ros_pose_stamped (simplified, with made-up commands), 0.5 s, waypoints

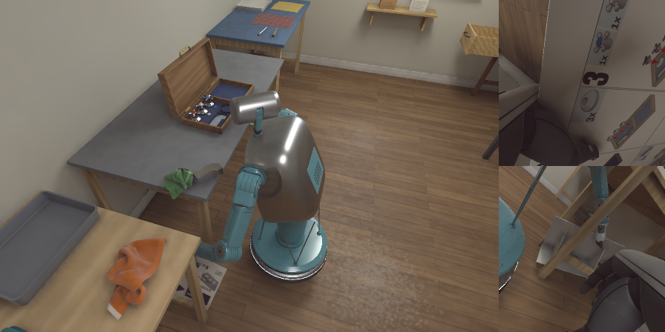R 289 -190 377, 9 24 -97, 33 91 26, 40, tips 15 9 125, 15 84 125, 7 44 74. L 567 354 317, 74 42 -52, -17 87 47, 0, tips 15 -37 124, 21 -48 125, 6 -49 124. Base. Camera -79 1039 1824, 22 -68 -69, -95 -32 1
right_pose: {position: {x: 0.2887, y: -0.1902, z: 0.3769}, orientation: {x: 0.173, y: 0.977, z: 0.127, w: 0.022}}
right_gripper: {position: 0.0398}
right_thumb: {thumb_x: 0.0147, thumb_y: 0.0092, thumb_z: 0.1247}
right_index: {index_x: 0.0150, index_y: 0.0840, index_z: 0.1254}
right_middle: {middle_x: 0.0065, middle_y: 0.0438, middle_z: 0.0738}
left_pose: {position: {x: 0.5670, y: 0.3538, z: 0.3167}, orientation: {x: 0.026, y: 0.872, z: 0.255, w: 0.417}}
left_gripper: {position: 0.0000}
left_thumb: {thumb_x: 0.0154, thumb_y: -0.0368, thumb_z: 0.1240}
left_index: {index_x: 0.0209, index_y: -0.0477, index_z: 0.1247}
left_middle: {middle_x: 0.0059, middle_y: -0.0489, middle_z: 0.1237}
base: {forward: 0.0000, left: 0.0000, turn_left: 0.000}

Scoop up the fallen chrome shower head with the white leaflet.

right_pose: {position: {x: 0.2885, y: -0.1902, z: 0.3778}, orientation: {x: 0.178, y: 0.975, z: 0.128, w: 0.025}}
right_gripper: {position: 0.0395}
right_thumb: {thumb_x: 0.0148, thumb_y: 0.0090, thumb_z: 0.1247}
right_index: {index_x: 0.0151, index_y: 0.0841, index_z: 0.1254}
right_middle: {middle_x: 0.0066, middle_y: 0.0438, middle_z: 0.0735}
left_pose: {position: {x: 0.5672, y: 0.3535, z: 0.3175}, orientation: {x: 0.026, y: 0.872, z: 0.255, w: 0.418}}
left_thumb: {thumb_x: 0.0201, thumb_y: -0.0759, thumb_z: 0.1020}
left_index: {index_x: 0.0178, index_y: -0.0210, index_z: 0.1079}
left_middle: {middle_x: 0.0047, middle_y: -0.0368, middle_z: 0.1166}
base: {forward: -0.0001, left: 0.0000, turn_left: 0.000}
